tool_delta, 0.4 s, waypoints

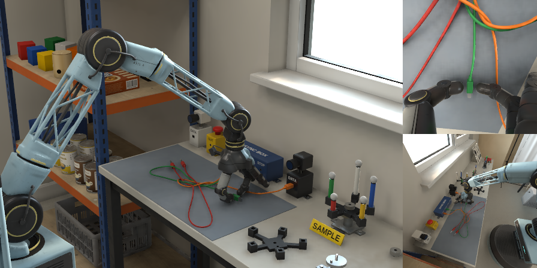R 110 937 1824, 3 100 3, 69 -4 72, 23, tips 0 -25 158, 30 123 159, 0 22 160, -30 121 160. Camera 1688, 0 37 93, 100 0 0

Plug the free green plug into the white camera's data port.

R500500505500500500498t500502500i500502498m500498500r500505496
